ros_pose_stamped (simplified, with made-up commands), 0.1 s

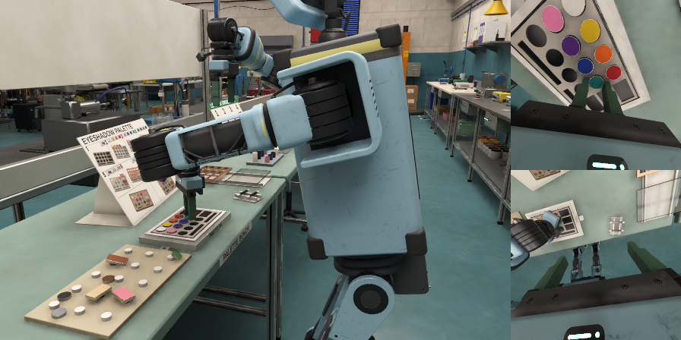R 389 -187 356, 0 0 -100, 0 -100 0, 110. L 432 -11 38, 0 -1 -100, 71 -70 0, 25. Base. Camera -89 964 467, 30 -92 -26, -95 -31 0
right_pose: {position: {x: 0.3889, y: -0.1874, z: 0.3563}, orientation: {x: 1.000, y: 0.000, z: 0.001, w: 0.002}}
right_gripper: {position: 0.1100}
left_pose: {position: {x: 0.4318, y: -0.0110, z: 0.0385}, orientation: {x: 0.922, y: 0.388, z: -0.002, w: 0.002}}
left_gripper: {position: 0.0250}
base: {forward: 0.0000, left: 0.0000, turn_left: 0.000}

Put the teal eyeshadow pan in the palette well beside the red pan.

right_pose: {position: {x: 0.3889, y: -0.1873, z: 0.3562}, orientation: {x: 1.000, y: 0.000, z: 0.001, w: 0.002}}
left_pose: {position: {x: 0.4316, y: -0.0113, z: 0.0377}, orientation: {x: 0.922, y: 0.388, z: -0.003, w: 0.002}}
left_gripper: {position: 0.0229}
base: {forward: -0.0001, left: 0.0000, turn_left: 0.000}
